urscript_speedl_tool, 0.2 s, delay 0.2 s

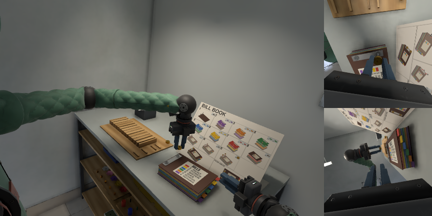R 271 469 576, -53 7 85, 5 100 -5, 14. L 133 496 812, 0 100 1, 93 0 36, 24. Base. Camera 605, 4 36 93, 99 -10 0

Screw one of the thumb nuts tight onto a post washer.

speedl(in_tool([0.000, 0.000, 0.000, 0.00, 0.00, 0.00]), a=5) # right
rq_move(222) # right
speedl(in_tool([0.000, 0.000, 0.000, 0.00, 0.00, 0.00]), a=5) # left
rq_move(254) # left
set_base([0.000, 0.000, 0.00])
